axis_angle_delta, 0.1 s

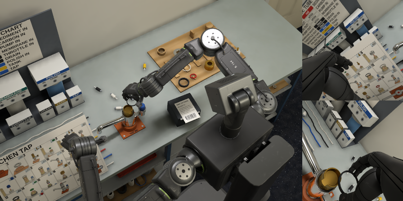R 496 82 183, 0 -1 -100, 97 24 -1, 43, tips 12 11 104, 20 67 105, 5 66 105, -9 36 47, -18 35 43. L 394 411 301, 0 0 -100, -100 0 0, 81, tips 13 10 103, 18 -89 104, 3 -90 105, -11 -90 102, -24 -88 86. Base. Camera -263 628 1597, 42 -36 -83, -65 -76 1

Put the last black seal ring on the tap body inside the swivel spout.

right position: -0.4 2.9 -1.4; rotation: 0.27 -0.04 -0.96 1.6; gripper: 2.8; thumb: 0.1 0.8 0.0; index: 0.0 -0.4 0.0; middle: 0.0 -0.4 -0.1; ring: 0.0 0.0 0.0; little: 0.1 -0.1 0.1
left position: 0.0 -0.1 0.0; rotation: -0.87 -0.31 -0.39 0.1
base: 0.0 0.0 0.0
